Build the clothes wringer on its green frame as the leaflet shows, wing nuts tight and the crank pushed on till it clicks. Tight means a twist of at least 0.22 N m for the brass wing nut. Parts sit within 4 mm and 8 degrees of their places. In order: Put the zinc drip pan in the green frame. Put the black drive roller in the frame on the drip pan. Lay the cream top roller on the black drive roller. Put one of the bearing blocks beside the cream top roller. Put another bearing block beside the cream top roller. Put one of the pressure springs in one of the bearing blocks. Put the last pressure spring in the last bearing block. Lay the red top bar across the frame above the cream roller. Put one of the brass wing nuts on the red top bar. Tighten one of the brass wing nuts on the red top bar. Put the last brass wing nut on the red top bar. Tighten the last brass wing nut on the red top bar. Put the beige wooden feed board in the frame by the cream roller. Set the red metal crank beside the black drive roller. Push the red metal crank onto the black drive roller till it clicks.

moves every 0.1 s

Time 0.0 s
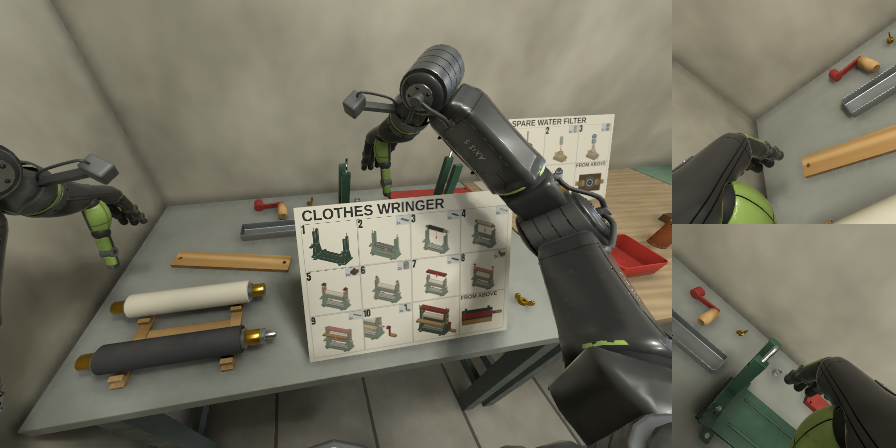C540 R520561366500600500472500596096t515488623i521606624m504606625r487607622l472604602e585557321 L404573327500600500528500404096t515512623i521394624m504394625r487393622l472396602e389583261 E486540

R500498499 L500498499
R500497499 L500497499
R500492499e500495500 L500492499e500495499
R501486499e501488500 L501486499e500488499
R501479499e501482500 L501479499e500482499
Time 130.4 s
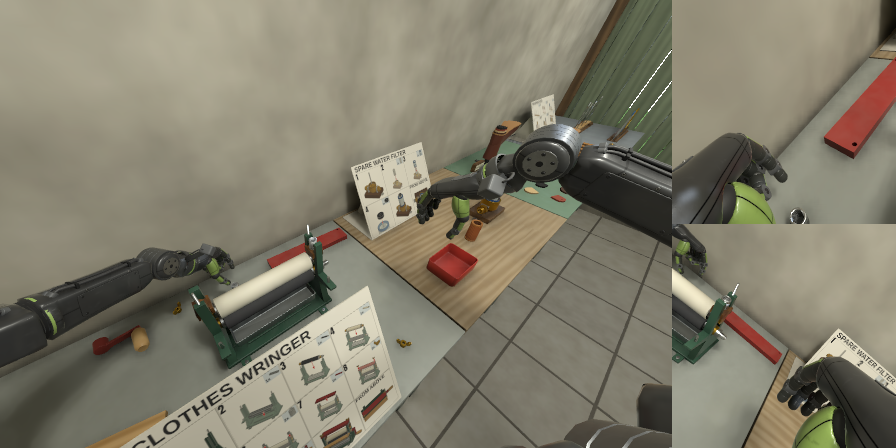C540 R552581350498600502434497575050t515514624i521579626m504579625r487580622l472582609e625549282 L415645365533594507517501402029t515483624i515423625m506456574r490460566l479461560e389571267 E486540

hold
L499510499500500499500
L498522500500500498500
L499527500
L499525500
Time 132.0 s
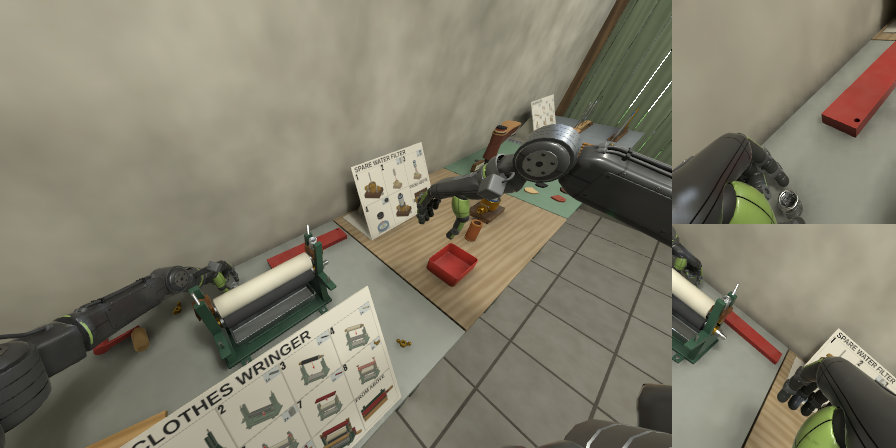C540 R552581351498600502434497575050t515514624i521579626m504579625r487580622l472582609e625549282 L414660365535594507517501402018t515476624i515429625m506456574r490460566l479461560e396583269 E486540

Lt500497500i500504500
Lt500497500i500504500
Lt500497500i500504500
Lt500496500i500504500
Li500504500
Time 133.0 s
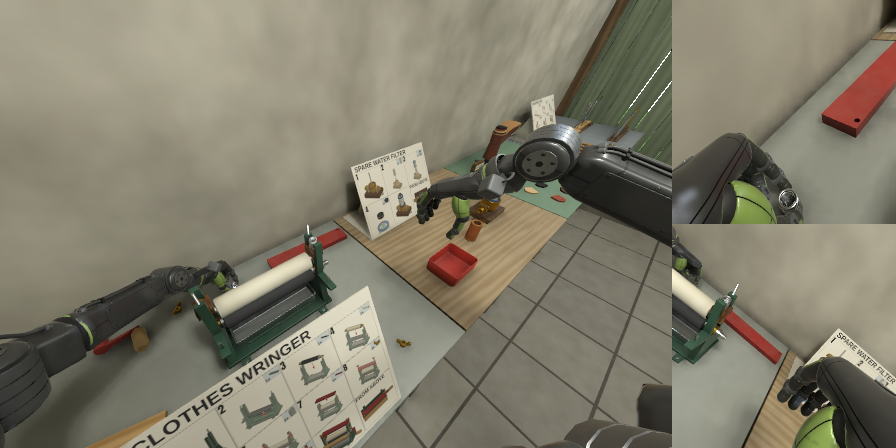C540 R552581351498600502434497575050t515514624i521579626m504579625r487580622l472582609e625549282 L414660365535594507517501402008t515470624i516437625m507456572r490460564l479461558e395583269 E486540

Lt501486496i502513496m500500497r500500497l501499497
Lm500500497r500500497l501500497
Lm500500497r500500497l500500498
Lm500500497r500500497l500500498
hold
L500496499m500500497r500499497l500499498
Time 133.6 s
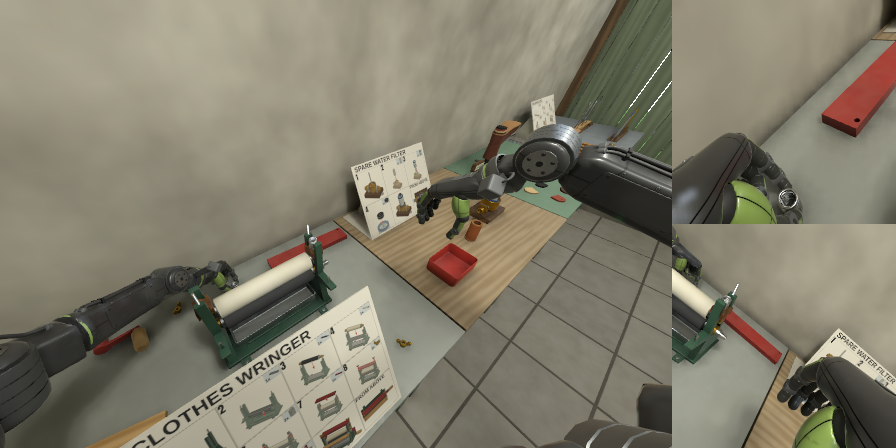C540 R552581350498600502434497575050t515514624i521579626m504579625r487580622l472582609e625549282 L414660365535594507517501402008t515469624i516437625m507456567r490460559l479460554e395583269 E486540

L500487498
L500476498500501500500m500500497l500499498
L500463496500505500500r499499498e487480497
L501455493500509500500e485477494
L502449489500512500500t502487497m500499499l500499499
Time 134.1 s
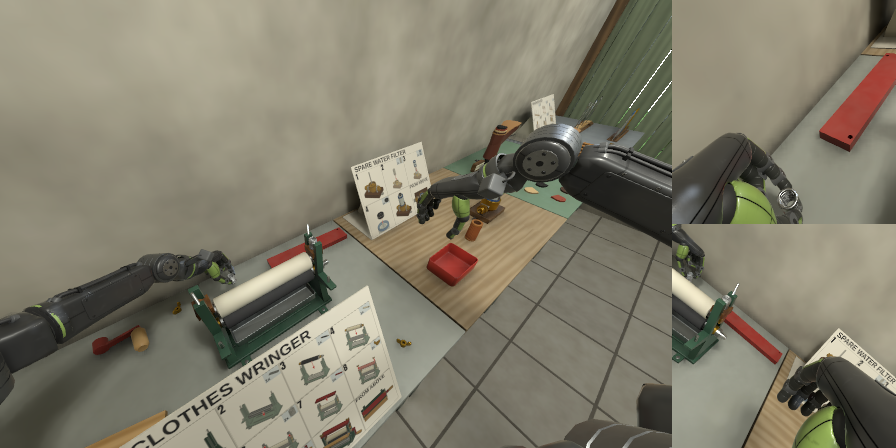C540 R553581350498600502434497575050t515514624i521579626m504579625r487580622l472582609e625549282 L414646364535594505511501401008t515469624i516437625m507456564r490458556l478459551e390574267 E486540

L503446487500515500500
L503446485500517500500
L503447484500518500500
L504449482500518500500e492482494
L504449480500519500500e494482497
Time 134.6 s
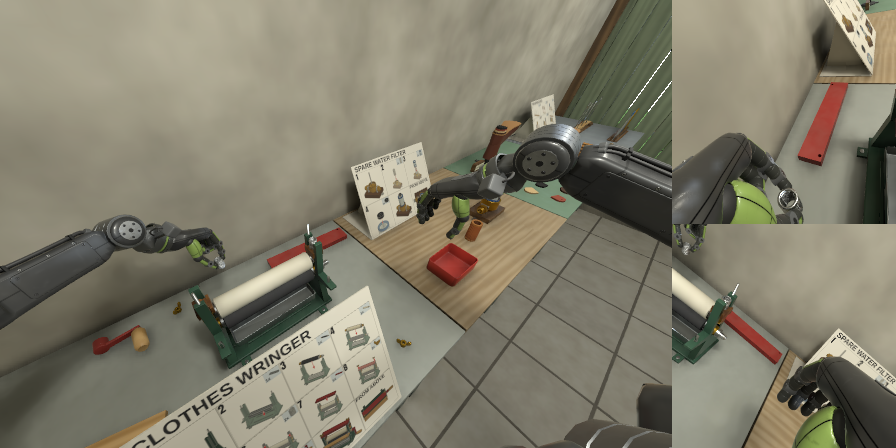C540 R553581351498600502434497575050t515514624i521579626m504579625r487580622l472582609e625549282 L417619356534594495481501402008t515469624i516437625m507455563r490458556l478458551e383564261 E486540

L505451478500519500500e495484496
L505453476500519500500t503487496i501513496r500499500e496485497
L506456473499519500500
L506459469499519500500
L508465462499519499500
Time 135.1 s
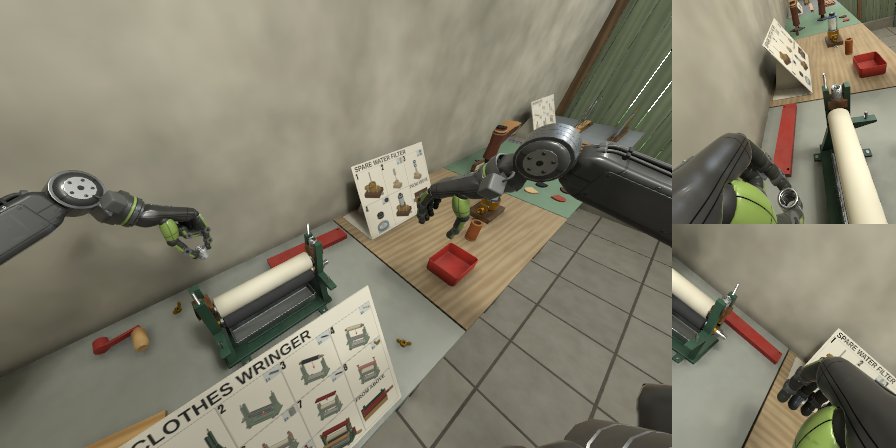C540 R553581351498600502434497575050t515514624i521579626m504579625r487580622l472582609e625549282 L420597344530594484452501412008t517469624i515437625m507455563r490457556l478458551e380555257 E486540

L509474456499519499500
L509491455500517500500e490497483
L508508459500515500500
L506519470499512500500
L503523483499508499500t500487496
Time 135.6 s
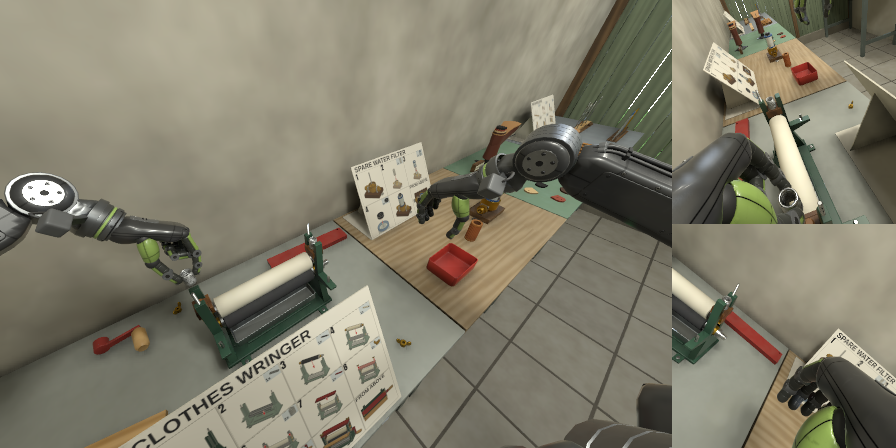C540 R552581351498600502434497575050t515514624i521579626m504579625r487580622l472582609e625549283 L425592323524594476428500431008t517469624i515437625m507455563r490457556l478458551e375556248 E486540

L501515493499504499500
hold
L501499498500501500500
L501498498
hold
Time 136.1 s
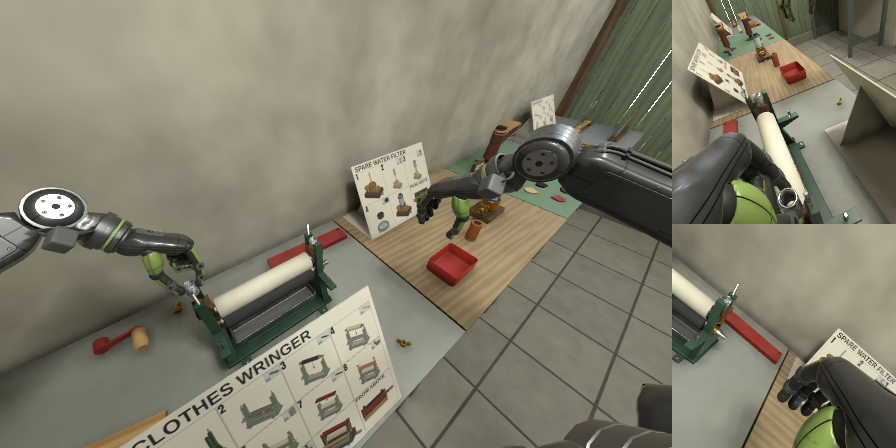C540 R552581351498600502434497575050t515514624i521579626m504579625r487580622l472582609e625549283 L426598320523594474424500435008t516469624i515437625m507455563r490457556l478458551e375558247 E486540

L499500500500500499500
L498502500500500498500
L499505500
L499506499
L500508499
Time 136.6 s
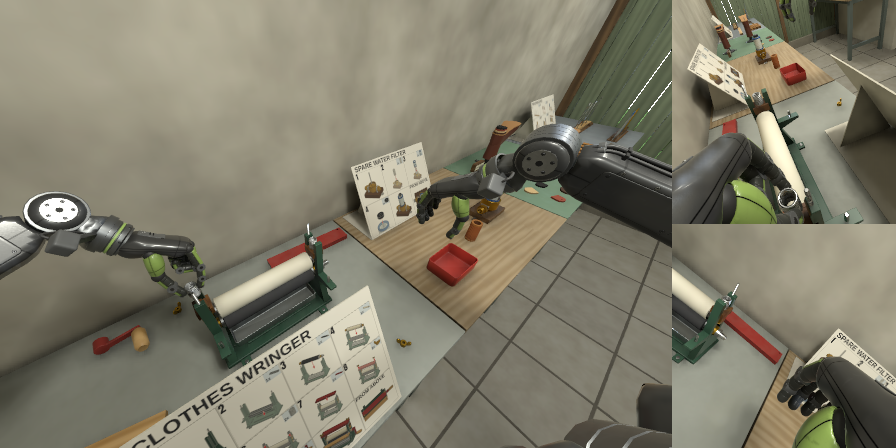C540 R552581351498600502434497575050t515514624i521579626m504579625r487580622l472582609e625549283 L426600321524593474424502435008t516469624i515437625m507455563r490457556l478458551e375559247 E486540

L500508499
L500508499
L500507498
L500508498
L500508499
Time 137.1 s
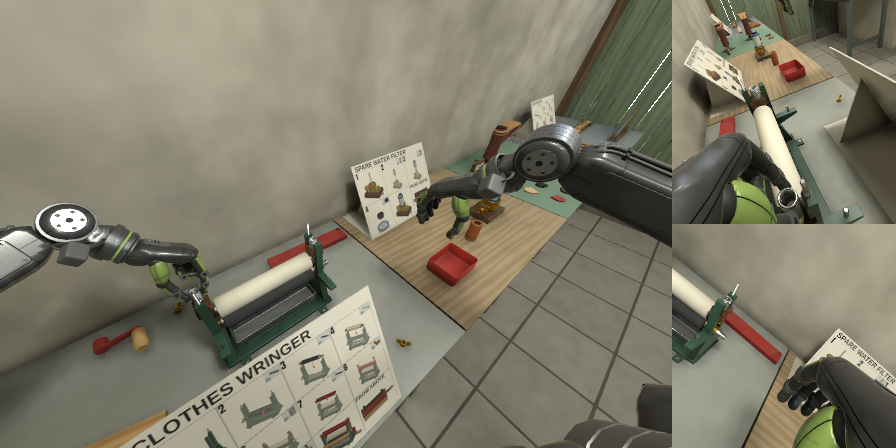C540 R552581351498600502434497575050t515514624i521579626m504579625r487580622l472582609e625549283 L426605321524593474424501435008t516469624i515437625m507455563r490457556l478458551e375561247 E486540

L500508499
L500507499
hold
L500500499
hold
hold
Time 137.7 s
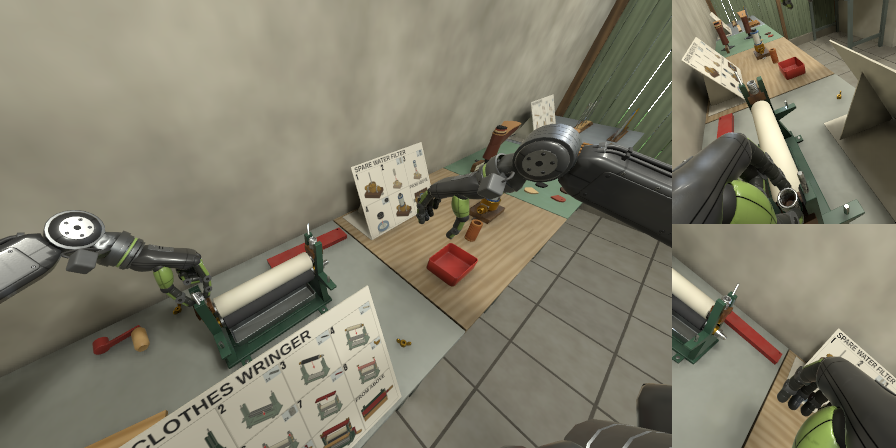C540 R552581351498600502434497575050t515514624i521579626m504579625r487580622l472582609e625549283 L426608321524593474424501435008t516469624i515437625m507455563r490457556l478458551e375562247 E486540

hold
Lt500490497i502511497
Lt500497499i501504499
Lt500501500i500499500
Lt501503500i500497500
Lt501505500i500495500
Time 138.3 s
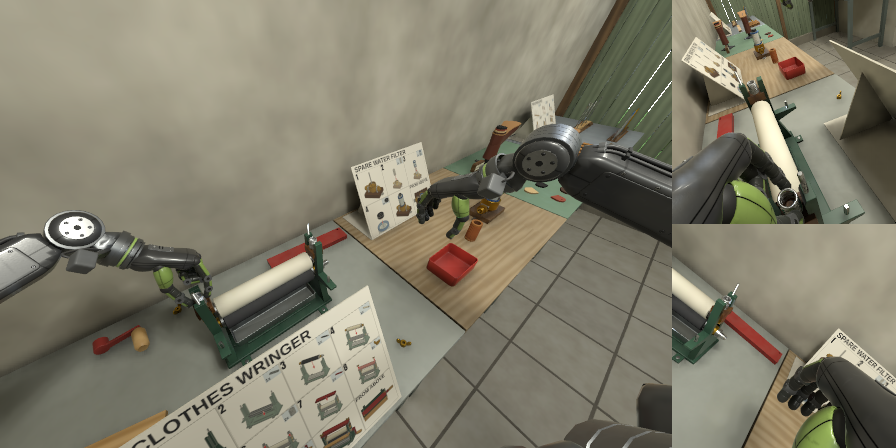C540 R552581351498600502434497575050t515514624i521579626m504579625r487580622l472582609e625549283 L426608321524593474424501435010t515471624i515436626m507455563r490457556l478458551e375562247 E486540

Lt500509500i500491500m500502503r500500503l500502504
Lt499506500i499494500m500501506r500501504l500501503
Lr500502507l501502506
Lm499500506r500501504l501501504
Lm499500506r500499503l500500503
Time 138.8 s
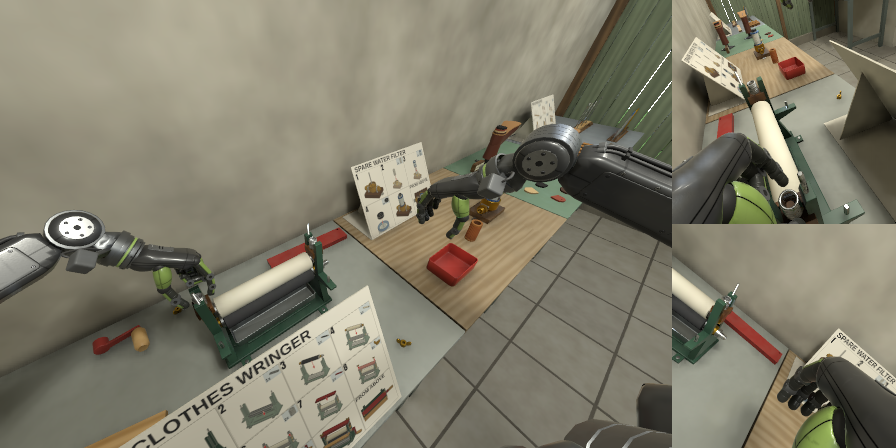C540 R552581351498600502434497575050t515514624i521579626m504579625r487580622l472582609e625549283 L426608321524593474424501435021t515478624i515428625m507456569r490459562l479461557e375562247 E486540

L499497499m500501504r500500502l500500502
L499490499m500500502r500500502
L500482499m500500501
L500479498r500501501l501500501
L500480498r500501501e499491499
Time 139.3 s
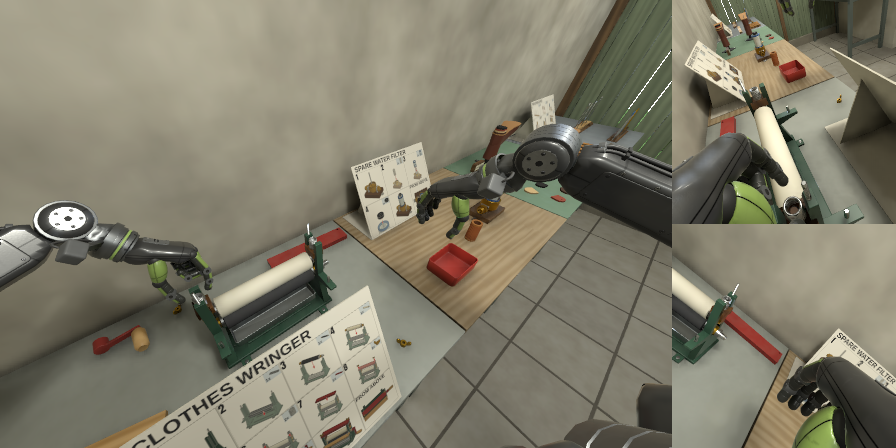C540 R552581351498600502434497575050t515514624i521579626m504579625r487580622l472582609e625549283 L426602321524593474424501435021t515479624i515427625m506457574r490459565l478461559e375561247 E486540

L500487499
Lr500500501
hold
hold
hold
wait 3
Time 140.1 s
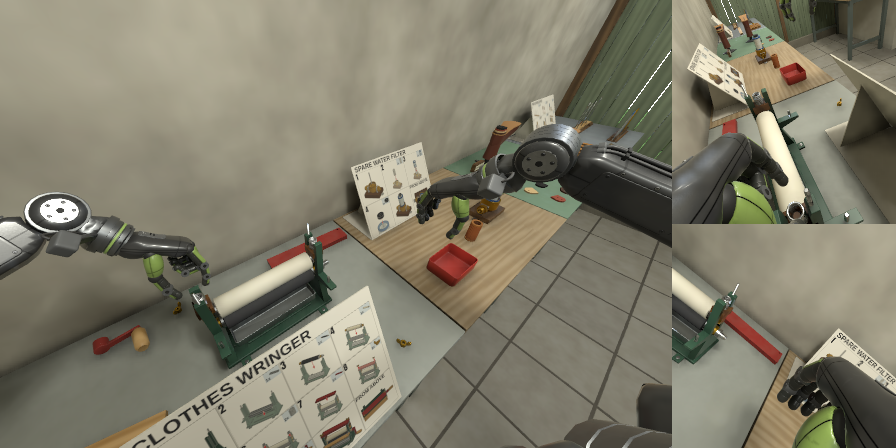C540 R552581351498600502434497575050t515514624i521579626m504579625r487580622l472582609e625549283 L426600321524593474424502435021t515479624i515427625m506457574r490460566l479461559e375559247 E486540

L490491497502495502500
L480482496503491505500
L476477496504488506500
L476476498505486507500
L476479497505485508500
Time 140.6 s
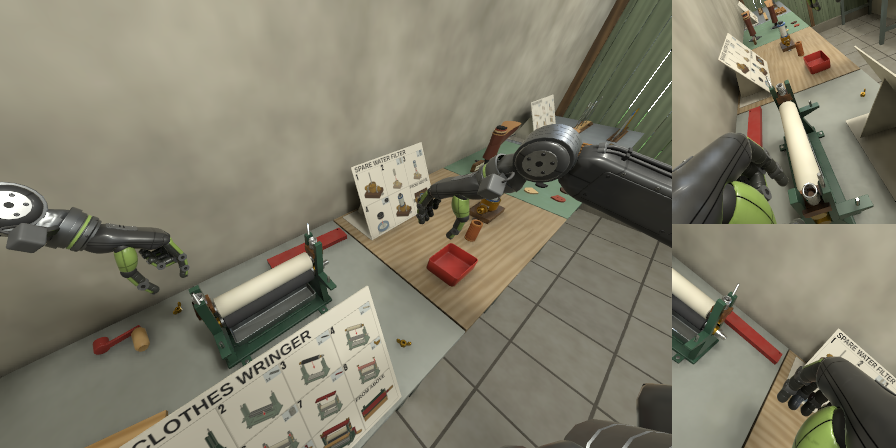C540 R553581351498600502434497575050t515514624i521579626m504579625r487580622l472582609e625549283 L416592320520596483436499423021t515479624i515427625m506457574r490460566l479461559e372554239 E486540

L476484495505485507500
R500499499 L476490490504485507500
L477493486504484507500
L478494483504484507500
L477494481504484507500
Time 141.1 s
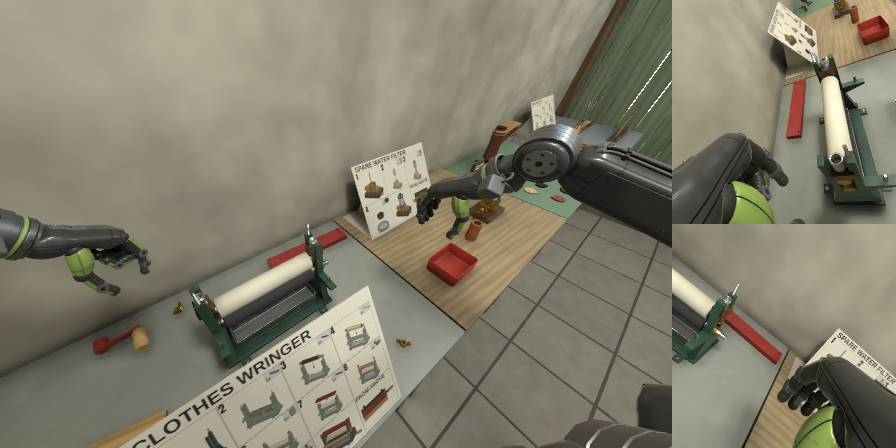C540 R552581351498600502434497575050t515514624i521579626m504579625r487580622l472582609e625549283 L405587316511599493458498409021t515479624i515427625m506457574r490460566l479461559e369552224 E486540

L476492479504484506500
L477490479503485505500
L478490482502488505500
L482491486502491504500
L490494493501495502500
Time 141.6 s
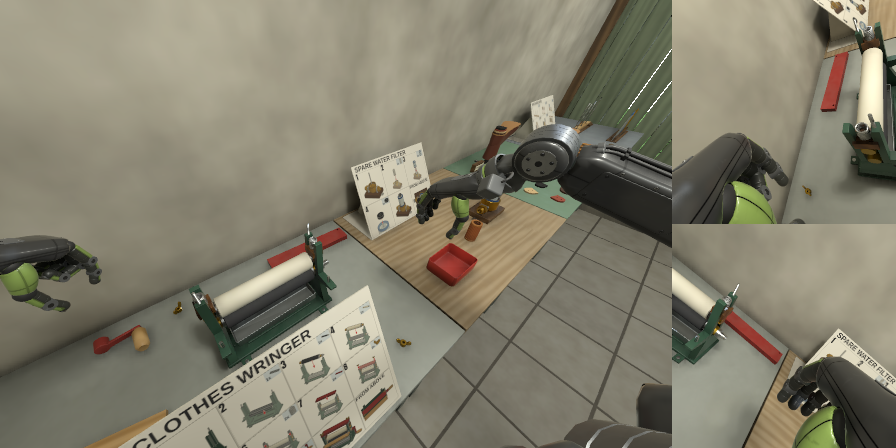C540 R552581351498600502434497575050t515514624i521579626m504579625r487580622l472582609e625549283 L391582305501600501485501401021t515479624i515427625m506457574r490460566l479461559e370552209 E486540

L497498497
hold
L500499499500500500500
L500496499
L499485498501500501500
